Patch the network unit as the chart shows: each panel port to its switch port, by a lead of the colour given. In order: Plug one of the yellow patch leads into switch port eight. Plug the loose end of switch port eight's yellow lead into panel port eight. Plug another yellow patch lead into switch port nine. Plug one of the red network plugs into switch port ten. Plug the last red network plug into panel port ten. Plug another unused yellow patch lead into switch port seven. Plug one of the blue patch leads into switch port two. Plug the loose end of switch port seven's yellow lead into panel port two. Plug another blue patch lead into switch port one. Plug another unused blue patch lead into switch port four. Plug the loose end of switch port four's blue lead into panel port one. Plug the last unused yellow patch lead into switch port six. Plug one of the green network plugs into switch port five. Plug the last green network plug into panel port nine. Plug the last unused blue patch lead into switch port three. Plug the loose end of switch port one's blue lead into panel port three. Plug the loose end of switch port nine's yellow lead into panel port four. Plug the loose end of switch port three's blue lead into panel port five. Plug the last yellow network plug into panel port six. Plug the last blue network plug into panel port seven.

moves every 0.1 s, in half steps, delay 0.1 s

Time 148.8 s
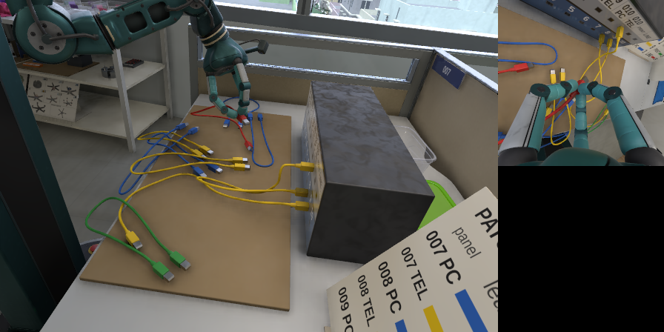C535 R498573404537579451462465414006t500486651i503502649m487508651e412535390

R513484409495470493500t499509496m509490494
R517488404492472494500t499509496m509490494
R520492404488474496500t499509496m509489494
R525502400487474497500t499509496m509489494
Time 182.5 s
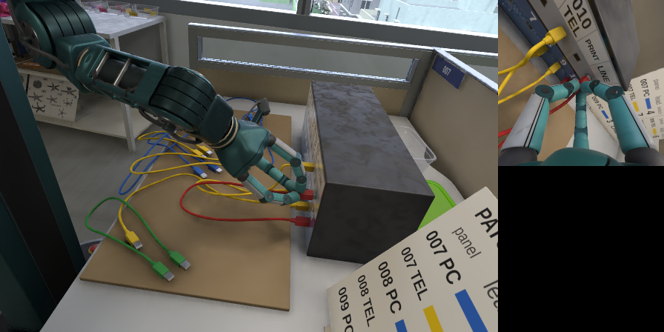C535 R523582351580559491519460411005t500488653i507504651m489506652e426533377

R524494496
R525494494
hold
hold
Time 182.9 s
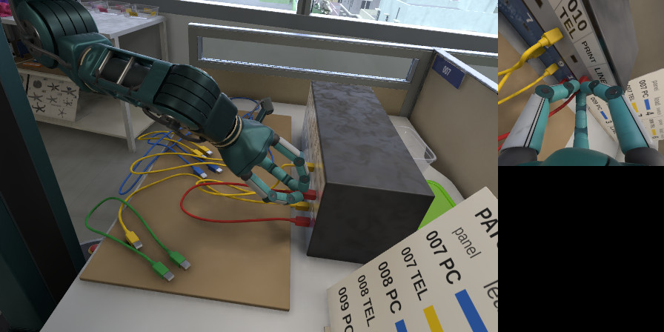C535 R524581350580560491520460410004t500488653i506503651m489506652e427532376

hold
hold
R508500499i496498498
R503500500
R498502499
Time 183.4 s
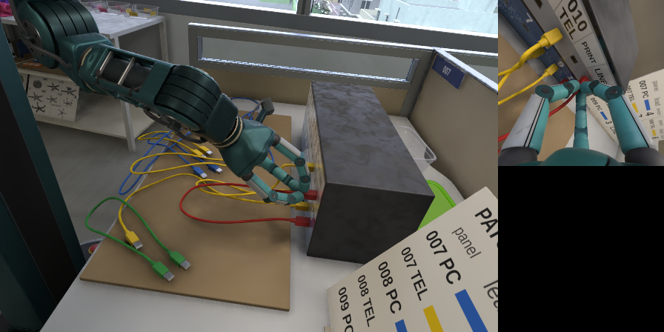C535 R524581350580559491519460411004t500489653i506504651m489506652e427532376

R497502500t500505498i497498499m505497497
R497502500t500502499i499499499m502499499
Rt500499500i501500500m499500500
Rt500498500i501501500m498501500
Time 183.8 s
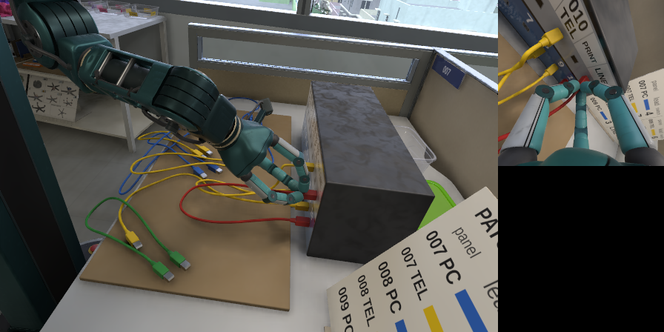C535 R524582351581559491519459411004t500488653i506504651m489506652e426533377

Rt500498500i502501500m498501500
Rt500497500i503501500m497502500
Rt500495500i506504500m496502500
Rt500496500i506504501
Ri505503501
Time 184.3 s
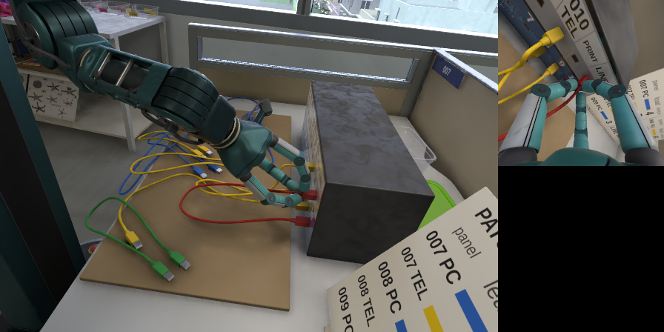C535 R524582350580559491519459411014t500483653i511506651m485508652e426533377

Ri503502501
hold
R497498500
R492496501t500498500i503502501m498501500
R483490502
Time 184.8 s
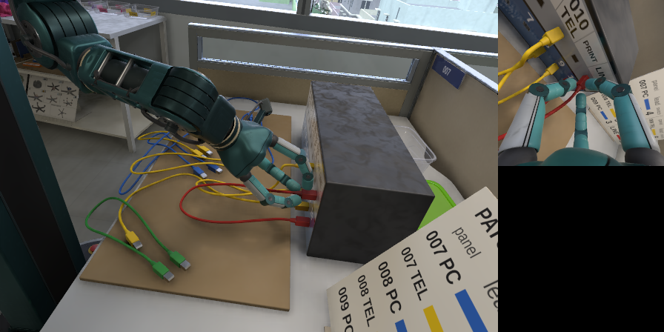C535 R524582351580559491519459411019t500482653i515509652m484509652e426533377

R478480503
R472462503i501501500
R471448505
R478450503
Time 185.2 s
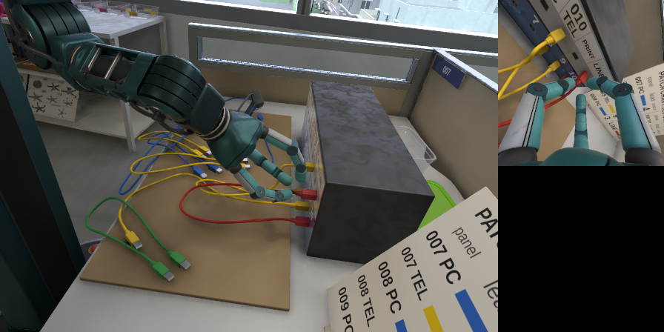C535 R519577351580559491519459411024t500480653i517510653m483510652e422534379

R488464503
R496480502
hold
R500498500
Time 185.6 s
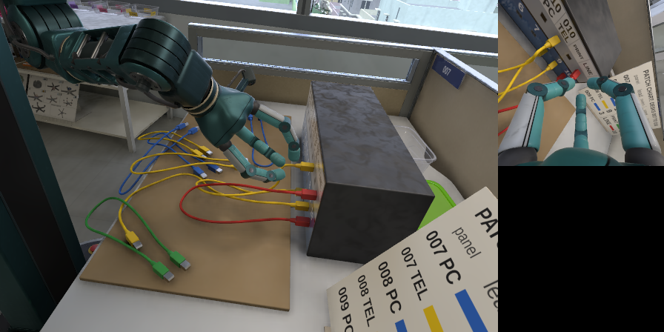C535 R515569352580559491519459411024t500480653i518510653m482510652e420534380

hold
hold
hold
R491502521501500506500t500497500i502501500m498501500
R480504545501500508500
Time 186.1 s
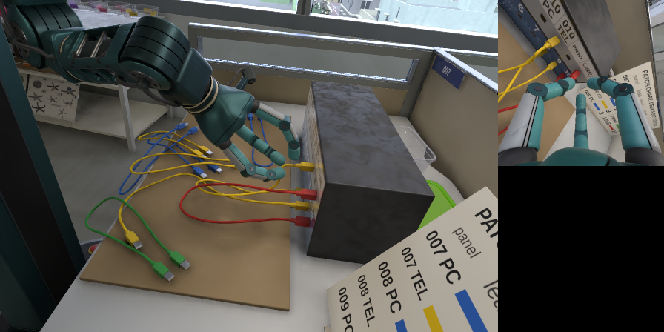C535 R515569352580559491519460411024t500480653i518510653m482510652e420534380

R463506573502500514500
R453506592501498518500
R448510599500496520500
R446514598500496520500
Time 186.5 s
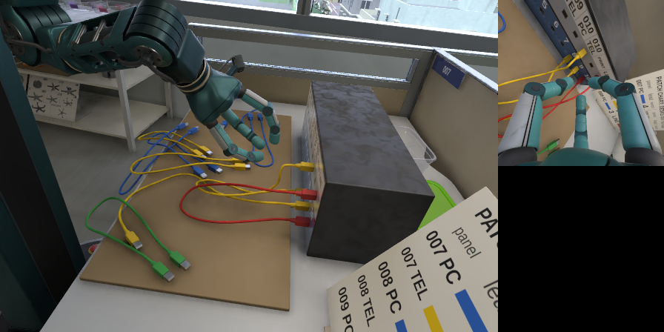C535 R507570368573568491524462411029t500477653i519511653m481511652e412535386

R448526594501494518500
R451538591502490517500
R454554584504488514500
R459566575504488511500
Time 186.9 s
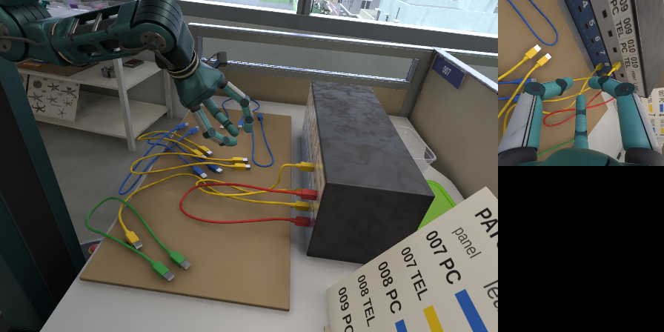C535 R495577388564577495534466412029t500477653i519511653m481511652e402535390

R467564558504488508500
R477550543503490505500
R487530526502494504500
R493516512
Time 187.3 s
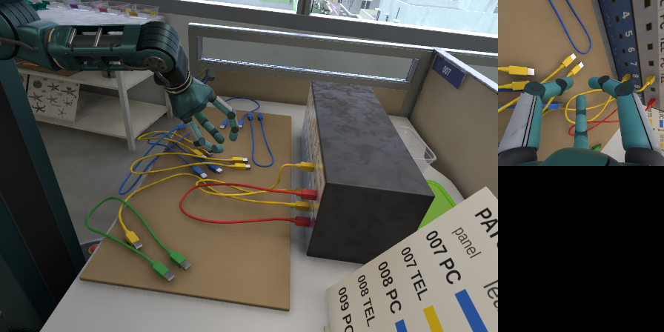C535 R489589400559580501542470414029t500477653i519511653m481511653e396535390

R496508505
hold
hold
hold
R508516496
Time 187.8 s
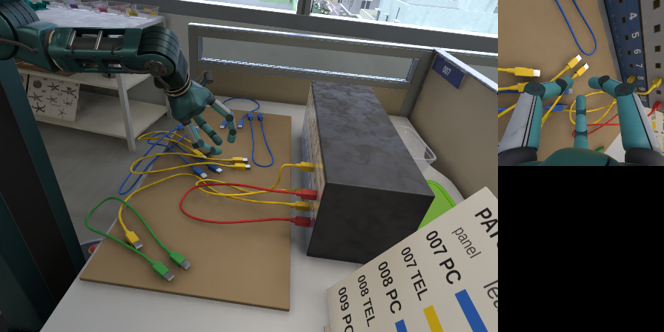C535 R488591401559581501542470415029t500477653i519511653m481511653e396535389

R518536494503498500500
R522546495
R525544497500500500500
R520536500
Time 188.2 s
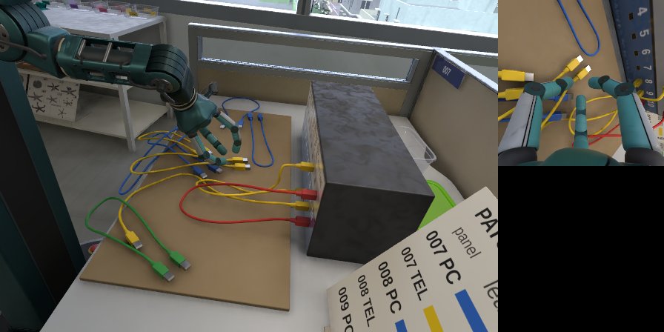C535 R491598400559581503543471415029t500477653i519511653m481511653e400535389

R512528501
R503516502
R499506507
R499500514
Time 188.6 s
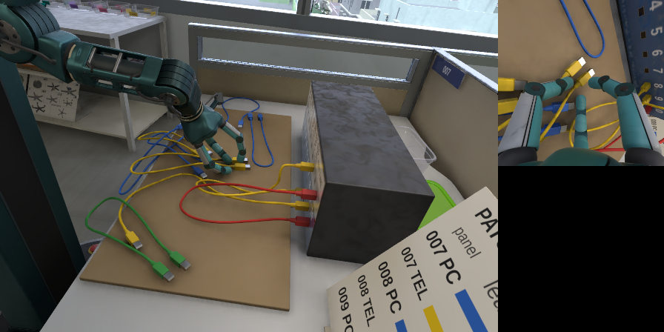C535 R494603400559581502543471414029t500477653i519511653m481511653e404535389

R501498518
R507498513
R512500504
R512500494
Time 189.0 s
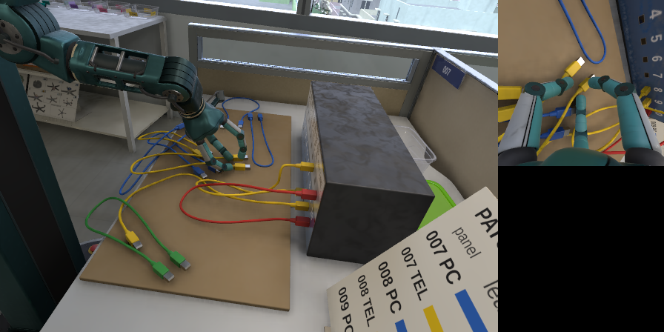C535 R495603403559581502543471415029t500477653i519511653m481511652e404535389

R510500490
R512502491
R514504496t500501500i499499500
R511506499t500505498i495497498m505497498
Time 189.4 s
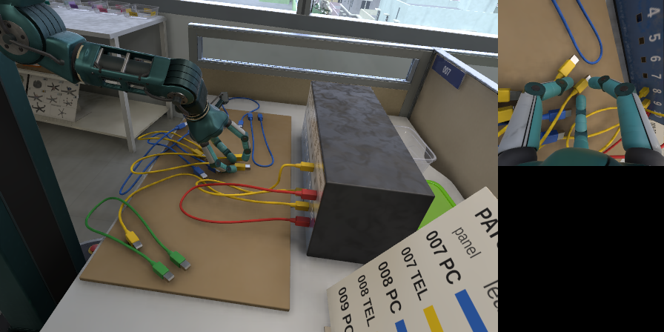C535 R497604402559581502543471415029t500477653i519511653m481511652e406536389

R507506501t500502500i498499500m502499500
R502508501t500504499i495497498m505497498
R500508500t500499501i501501501m499501501
hold
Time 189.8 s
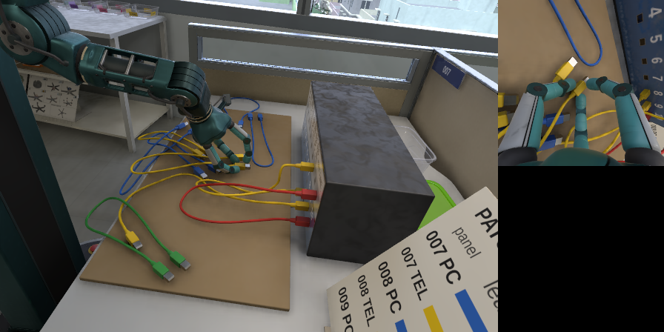C535 R498605402559581502543471414019t500482651i515509652m484509651e408536389

Rt500496502
Rt500500501i498499500m501499500
Rt500502501i495497500m503498501
Rt500503501
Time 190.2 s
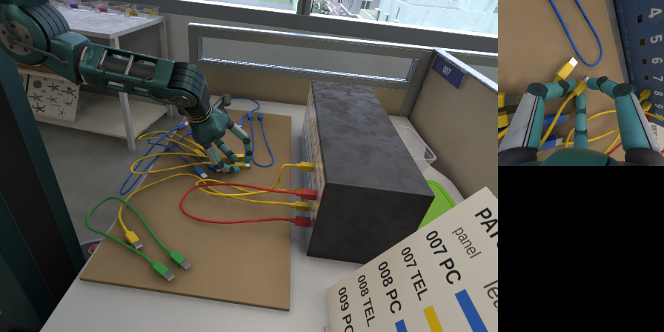C535 R498605402559581503543471414020t500482652i516509653m484509652e408535389

Rt500503501i495497500m504498500
Rt500499501i495497500m499500500
Rt500498500i495497500
Ri495497500
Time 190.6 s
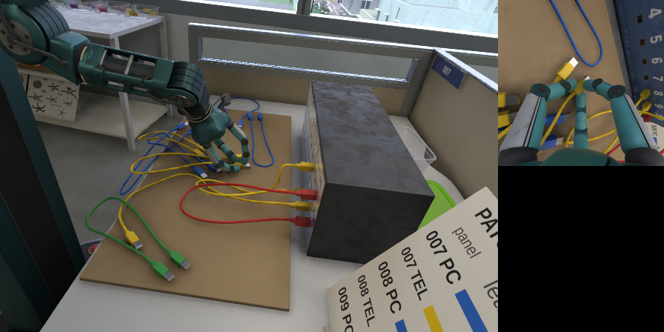C535 R498605402559581503543471414014t500484653i510506653m485509653e408536389

Rt500501500i498499499m501499499
Rt500506498i493496496m507496497
Ri492496495m508495497
Rm507496497
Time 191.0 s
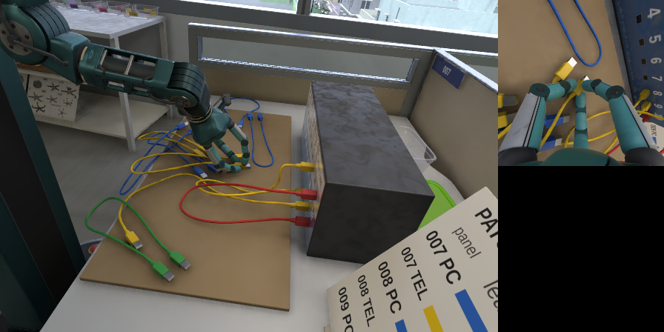C535 R499605402560580502543471414012t500484652i509505653m486508652e408536389

R498508499t500505498
hold
R498510499t500506497m507496496
hold
Rt500505498m506496497
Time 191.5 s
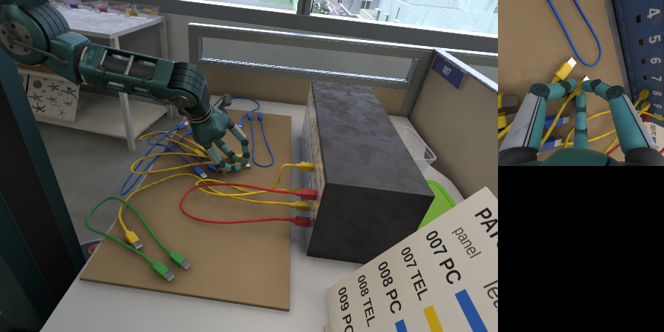C535 R499605402560580502543471415011t500484652i509505652m487508652e409536389

hold
Rt500507497i492495495m508495496
hold
hold
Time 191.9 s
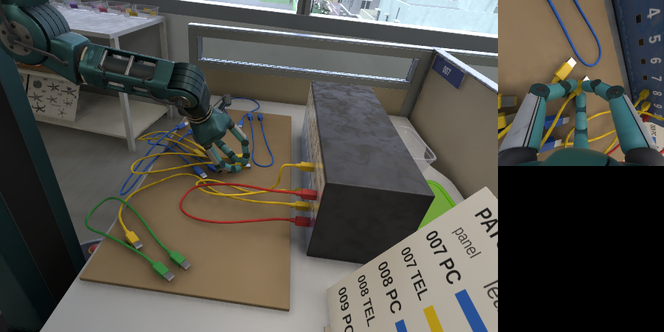C535 R499605402560580502543471414011t500484652i509505652m487508652e409536389

R498502499
R498496499
R500492500
R499488502t500508496i495497498m510494494
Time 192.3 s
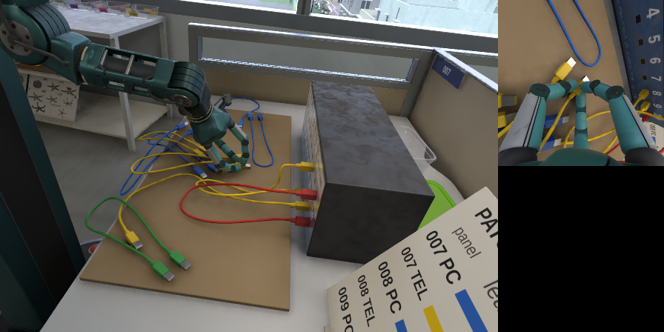C535 R499604402559580502543471415009t500484652i506504650m487508652e408536389

R500484500t500509496i498498499m510493494
R500482500i499499500m510493494
R503478500m510492494
R504476498m510492494
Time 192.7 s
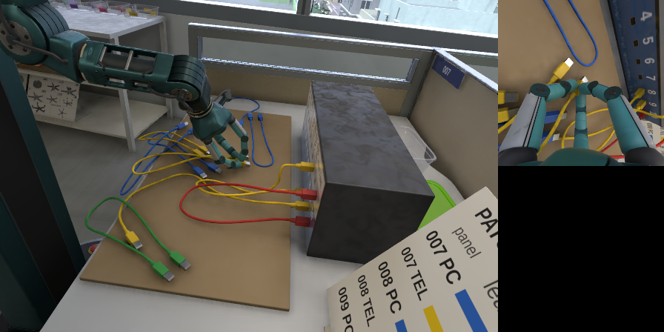C535 R499601402559581502543471415007t500485652i504502650m487507652e408536389

R507468495501502498500i500499500m510492494
R513462490501502496500m510491494
R529462480499504492500m510491494
R547464466499508489500i500500501m510491494
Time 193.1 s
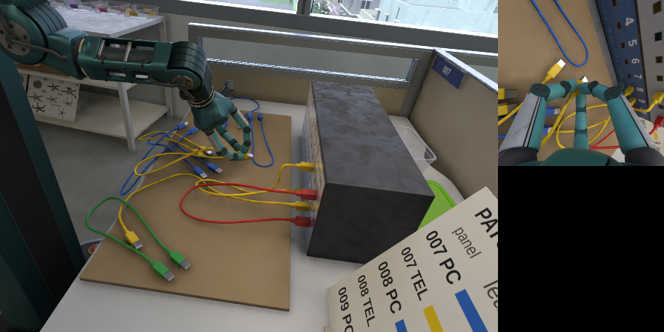C535 R500594401560580502542471414007t500485652i504502650m487507652e408536389

R562472454500512487500m509490494
R569484445498512486500m510490493
R570502438497514485500t499509496m510490494
R562520437498512486500m510490493
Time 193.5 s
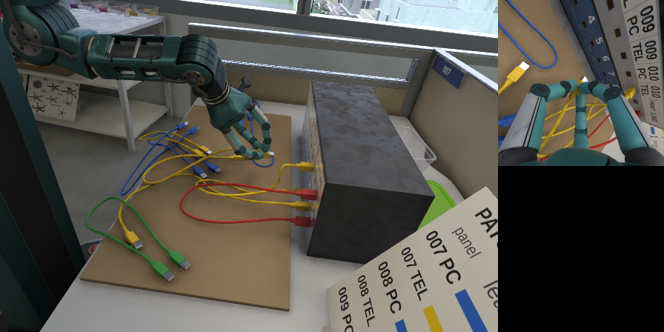C535 R513588392567574497533467412007t500485652i505503651m487507652e415535388

R546534458497508490500t499511495i498499499m511489492
R533536480t499512494i497498498m512488491
R519528495t499513493i496497497m513487490
R510516497t499513493m513487490
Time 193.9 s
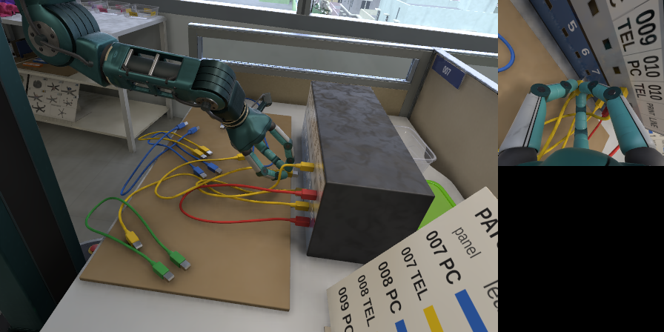C535 R524594382572569492525463410007t500485652i505503651m487507652e424534385

R503508500t499510495i499499499m511488492
Rt499508496i501500500m508490494
Rt499508496m508490494
Rt499510495m510489493
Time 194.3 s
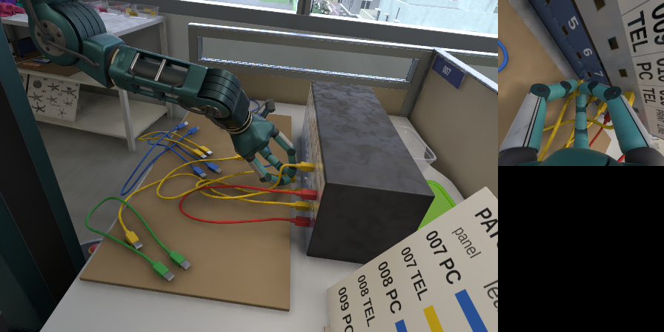C535 R525596382572569492525463410007t500485652i504503650m487507651e426534385

Rt499510495i500499500m510489493
Rt499510495m510489493
R500500500500502500500t499510495m510489493
R504502498501502496500t499510495m510489493
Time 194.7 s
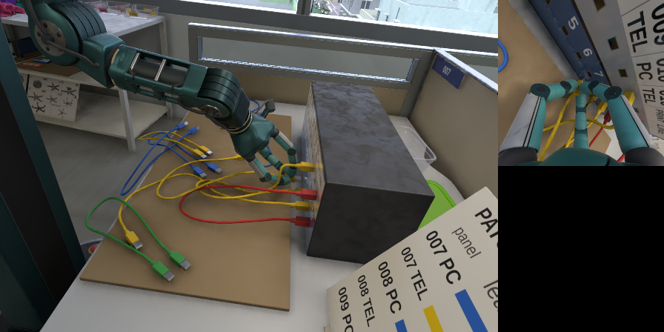C535 R525596382572569491525463410007t500485652i505503650m487507651e426534385

R507502498501504493500t499510495m510489493
R507504498500504490500t499510495m510489493
R508504499500502490500t499510495m510489493
R508502499499502494500t499510495m510489493
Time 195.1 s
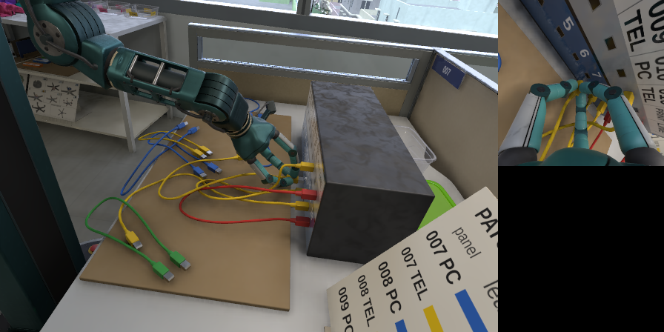C535 R527597382575565490520462410007t500485652i505503650m487507651e425534385

R508500499t500507497i493496496m509495495
R510500500
R511500499
R512500497
